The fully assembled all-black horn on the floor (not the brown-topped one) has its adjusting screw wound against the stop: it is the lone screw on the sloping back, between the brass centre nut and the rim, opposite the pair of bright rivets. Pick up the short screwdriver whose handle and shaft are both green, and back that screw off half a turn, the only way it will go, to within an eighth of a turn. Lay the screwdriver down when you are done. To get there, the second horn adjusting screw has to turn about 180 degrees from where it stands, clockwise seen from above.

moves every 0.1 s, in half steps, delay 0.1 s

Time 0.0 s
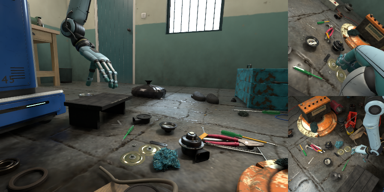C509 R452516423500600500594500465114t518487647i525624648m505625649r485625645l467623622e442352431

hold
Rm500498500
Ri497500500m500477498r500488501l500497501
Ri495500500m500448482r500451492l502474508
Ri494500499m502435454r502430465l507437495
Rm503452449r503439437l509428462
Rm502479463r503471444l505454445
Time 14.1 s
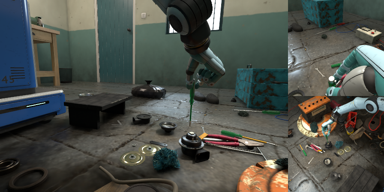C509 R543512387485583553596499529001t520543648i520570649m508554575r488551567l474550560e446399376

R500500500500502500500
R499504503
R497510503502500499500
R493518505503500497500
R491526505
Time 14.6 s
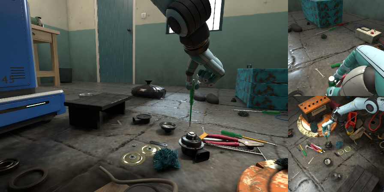C509 R543514388485583554596498528001t520543648i520570649m508554575r488551567l474550560e445400376

R493526505
R497526503502500499500
R498518501
R500512500
hold
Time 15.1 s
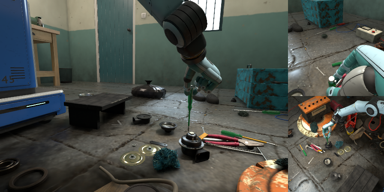C509 R542518388486582555596497528001t520543648i520570649m508554575r488551567l474550560e443406377

hold
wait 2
R500502500
R500506500
R498508501
R501510502
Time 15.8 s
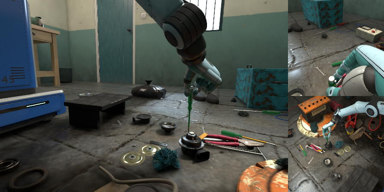C509 R542519388486582555596497528001t520543648i520570649m508554575r488551567l474550560e443408377

Rt505522492
R503506501
R500504500
hold
R500502500
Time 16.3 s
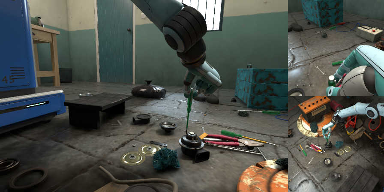C509 R542521389486582555596497528001t522543648i520570649m508554575r488551567l474550560e442411378

R502502499
hold
hold
Rt501522492
hold
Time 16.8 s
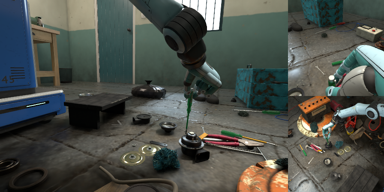C509 R542521389486582555596497528001t522543648i520570649m508554575r488551567l474550560e442412378

hold
R500490500
R501484502
R503482501
hold
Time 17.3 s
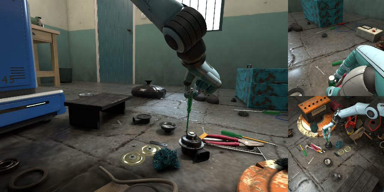C509 R542520389486582555596497528001t521543648i520570649m508554575r488551567l474550560e443408378

hold
hold
hold
R506502498
R509506496
R510510498
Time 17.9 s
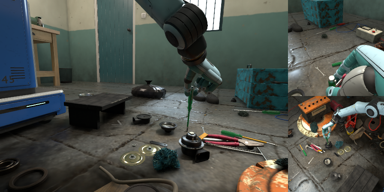C509 R543519389486582555596497528001t521543648i520570649m508554575r488551567l474550560e442410378

hold
R503506501
R500504500
hold
R500502500
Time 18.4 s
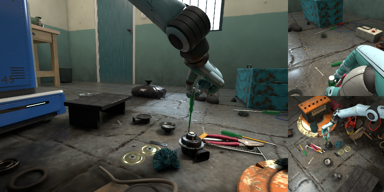C509 R544521389486582555596497528001t521543648i520570649m508554575r488551567l474550560e440416379

R502502499
hold
hold
R501500502
hold
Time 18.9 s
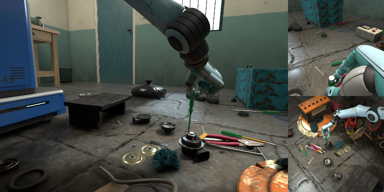C509 R544521389486582555596497528001t521543648i520570649m508554575r488551567l474550560e440418379

hold
hold
hold
R502504499
R503506501
hold
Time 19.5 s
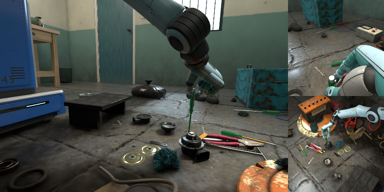C509 R545521389486582555596497528001t521543648i520570649m508554575r488551567l474550560e438421380

Rt500521492
hold
hold
hold
R496506501500502500500
R496506500500508500500
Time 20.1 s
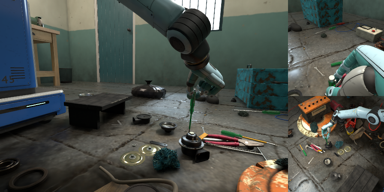C509 R545521389486582555596497528001t521543648i520570649m508554575r488551567l474550560e438422380

R494506500500518500500
R490504502498528501500
R486504503497538499500
R484504502496544500500
R483506500496548500500
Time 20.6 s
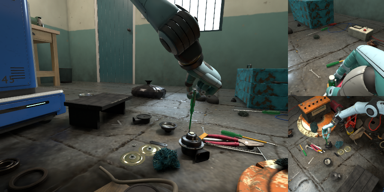C509 R545521389497582557599496511001t520544648i520570650m508554575r488551567l474550560e445399378

R485506501496548500500
R484506504496548500500
R485504506497548499500
R485504506498548501500
R487504505498548501500
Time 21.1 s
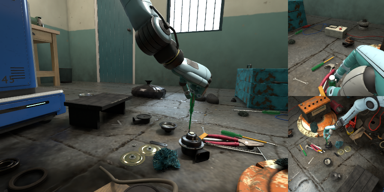C509 R543521389517583553597495476001t519544648i520571650m508554575r488551567l474550560e446386383

R490506506497548499500
R490506506497550499500
R490504506497550499500
R488504509497550499500
R490504508497548499500
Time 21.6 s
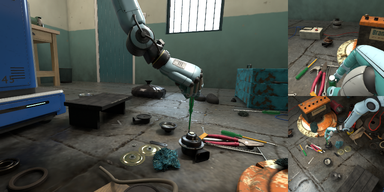C509 R542521389535583543583494444001t519544648i520571650m508554575r488551567l474550560e445382393

R490506508497550499500t503519493i502478491
R492504507497550499500
R493504509498550501500
R493506509498550501500
R494506511498548501500
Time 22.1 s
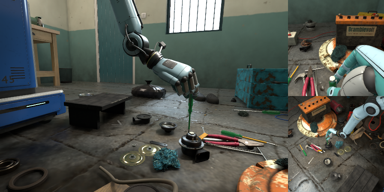C509 R541521390549583527558493419001t518543648i519570649m508554575r488551567l474550560e446380405

R493506509497550499500
R493504509497550499500
R495506510498550501500
R495506510498550501500
R497506510500550500500
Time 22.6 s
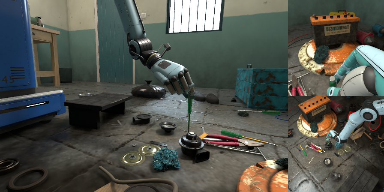C509 R540521391556583508526492404001t518543648i519570649m508554575r488551567l474550560e449382417

R495504508499550498500
R494506507501550497500
R491506505501548497500
R491506505503548497500
R491506505504548494500
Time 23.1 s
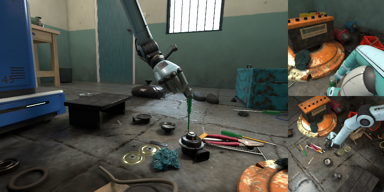C509 R539521391557581489491493401001t519543648i519570649m508554575r488551567l474550560e452386426

R491506505504550494500
R491506504504550494500
R493506503507548495500
R493506503507548495500
R493506503509548495500
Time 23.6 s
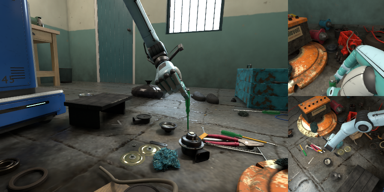C509 R537521391554579472457498410001t519543648i519570649m508554575r488551567l474550560e453392431

R494506502509548495500
R494506500509548495500
R496506500509548496500
R495506498509548496500
R495506498509546496500
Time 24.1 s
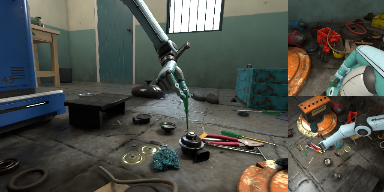C509 R536522391546579460429505430001t519543648i519570649m508554575r488551567l474550560e452402431

R495508498509538496500
R496508500507530497500
R497506499506520498500
hold
R497506499
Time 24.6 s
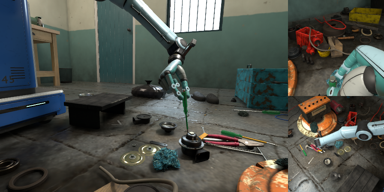C509 R535522390537581454415510449001t519543648i519570649m508554575r488551567l474550560e449414429

hold
hold
hold
hold
hold
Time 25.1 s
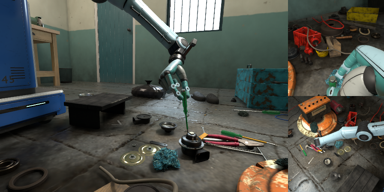C509 R535522390537581454414510450001t519543648i519570649m508554575r488551567l474550560e449414429

R497498499
R495494498
R490482497501498502500
R486472497504498505500
R470458494509492514500e538376492
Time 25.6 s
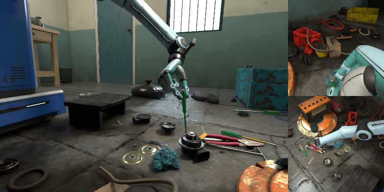C509 R534521390537581454415510449001t519543648i519570649m508554575r488551567l474550560e451406429

R445458491517488523500e539352483
R413466484529480536500
R390480480536474544500
R370502475542468548500
R360522476543466550500
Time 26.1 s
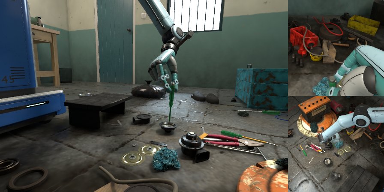C509 R518515388524593473421502439001t519543648i519570649m508554575r488551567l474550560e457376423

R355540474545464549500
R354552477542464548500
R356558476540466549500
R357562478538466550500
R359566479534466549500
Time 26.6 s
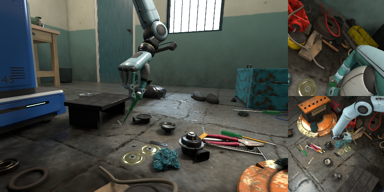C509 R486525385492600505439499421001t519543648i519570649m508554575r488551567l474550560e457371411

R360572481532466550500
R362578482528466551500
R366584485524468551500
R368590486522468552500
R369594488517468551500
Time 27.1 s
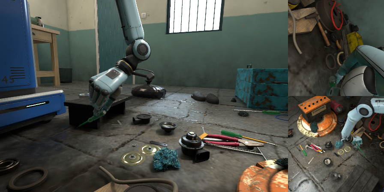C509 R455540381453586519461499408001t519543648i519570649m508554575r488551567l474550560e454389405

R372596489516468552500
R372596491513468551500
R384596493511472545500
R401590493508476538500
R428578496504482528500e435620516
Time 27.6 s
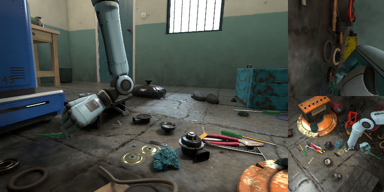C509 R427559379422561513483499401001t519543648i519570649m508554575r488551567l474550560e444419406

R452566497503488518500e437600515
R474550499e449572511
R489534500501496502500e464548507
R496520500500498500500
R500512500
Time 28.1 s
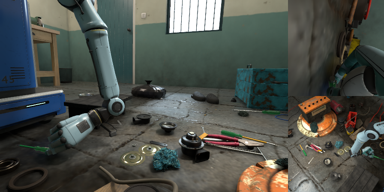C509 R419571378415551509490500401001t519543648i519570649m508554575r488551567l474550560e434435408

hold
hold
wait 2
Rt501516495i503483494
Rt500505498i501494498
Rt500499500i500501500
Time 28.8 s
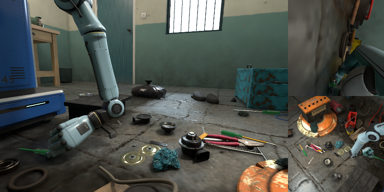C509 R419572378415552508490500400001t519543648i519570649m508554575r488551567l474550560e433436408

hold
Ri500501500
Rt501500500
Rt500497500i499503500
Rt500492500i499507500m500498503r500499502l501498502
Rt499489500i499510500m500499504r500496504l500499504
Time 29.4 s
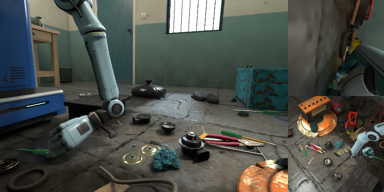C509 R419572378415552508490500400008t519538648i518575649m508554575r488551567l474549561e433436408

Rt500493500i500506500m500498509r500498507l501498507
Rt499497500i500502500m500501506r500499504
Rm500500504r500500503l500500504
R500498500m499500503r500500502l500500502
R500486500m499500503r500500502l500500502
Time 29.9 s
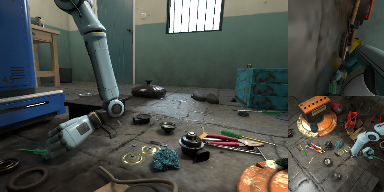C509 R419572378415552508490500400018t518531648i518581649m508552583r488548574l474548568e433436408

R500470500499500498500r500500502
R502440499499500492500m500500503r500500502l500500502e557408491
R500412500499500485500r500500503e579364489
R500388500498500477500l501499501e593328486
R496376501497500471500m500500502r500500502e585316487
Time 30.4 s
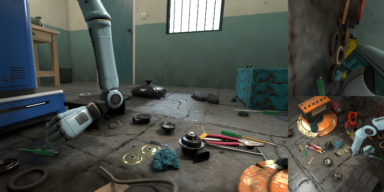C509 R419559378419558508491500400017t518531648i518581649m507552587r488548578l474547571e445416407

R494376502497500471500e565322490
R494394502499502475500m500500501
R494420502499502481500
R496454501
R498480501499500496500
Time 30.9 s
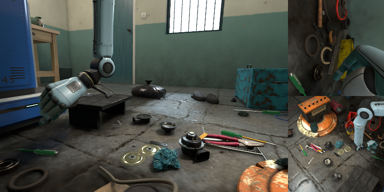C509 R419540378431572507490500400017t518531648i518581649m508552588r488548578l475546571e454386405

hold
hold
hold
hold
hold
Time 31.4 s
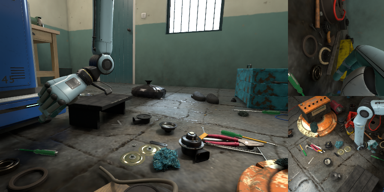C509 R419539378431572507490500400017t518531648i518581649m508552588r488548578l475546571e454386406

hold
hold
hold
hold
hold
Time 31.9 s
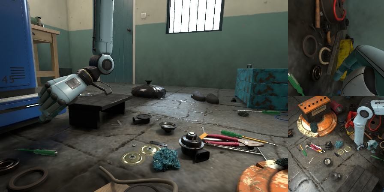C509 R419539378431572507490500400017t518531648i518581649m508552588r488548578l475546571e454386406

done
